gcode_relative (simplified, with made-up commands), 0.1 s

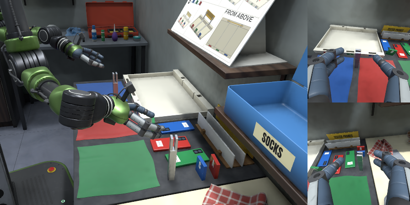R 358 -663 222, 85 -25 -47, -28 -96 0, 71, tips 0 -44 146, 12 43 147, -12 43 147. L 401 -127 221, 84 -25 -47, -29 -96 0, 69, tips 0 44 146, 12 -43 147, -12 -43 147. Base. Camera 21 -1203 625, 47 75 -47, 86 -51 3

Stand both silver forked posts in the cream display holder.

T1 G91 G1 X-0.1 Y-0.3 Z-8.5 A0.0 B0.0 C0.0 S71.0
T2 G91 G1 X0.0 Y0.1 Z-8.8 A0.0 B0.0 C0.0 S69.8
